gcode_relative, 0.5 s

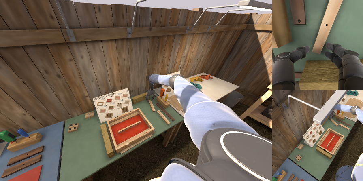R 888 -677 46, 0 0 -100, 6 100 0, 50, tips 0 -37 177, 15 35 178, -15 35 178. Base. Camera 137 -49 930, 70 -37 -60, -47 -88 0

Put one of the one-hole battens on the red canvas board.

G91 G1 X-85.9 Y30.9 Z30.2 A0.0 B0.3 C-8.7 S50.0
